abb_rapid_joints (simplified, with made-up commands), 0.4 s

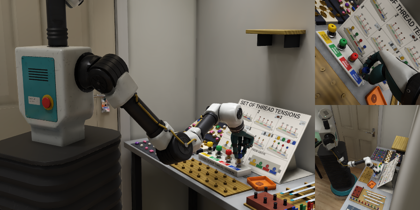R joints 24 27 83 22 -71 5, 557 -428 84, 0 0 -100, 99 -15 0, 18, tips 16 29 124, 24 61 126, 6 63 126, -10 43 57, -22 41 52. Torso joints 422. Base. Camera -954 -916 617, 85 49 -20, 50 -87 -1
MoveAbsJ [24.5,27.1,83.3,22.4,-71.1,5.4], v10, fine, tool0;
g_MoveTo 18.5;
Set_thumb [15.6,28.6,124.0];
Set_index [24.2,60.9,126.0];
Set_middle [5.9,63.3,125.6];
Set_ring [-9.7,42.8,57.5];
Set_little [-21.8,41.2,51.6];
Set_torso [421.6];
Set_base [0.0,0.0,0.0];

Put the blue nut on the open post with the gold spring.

MoveAbsJ [25.6,20.9,81.9,2.6,-74.6,27.9], v200, fine, tool0;
g_MoveTo 3.0;
Set_thumb [15.6,35.5,122.3];
Set_index [23.3,56.2,124.7];
Set_middle [5.8,59.9,124.4];
Set_ring [-9.9,42.3,57.0];
Set_little [-21.2,41.3,52.3];
